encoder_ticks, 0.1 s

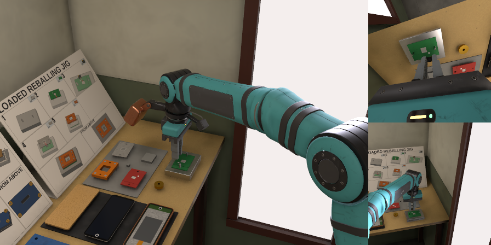R joints 25 19 86 1 74 -35, 773 -327 61, 2 1 -100, -17 99 1, 14. Camera 227 512 800, 45 -72 -53, -85 -53 1
2331,2263,3027,2059,2891,1650,14

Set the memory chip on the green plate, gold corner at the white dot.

2345,2257,3045,2052,2880,1611,12
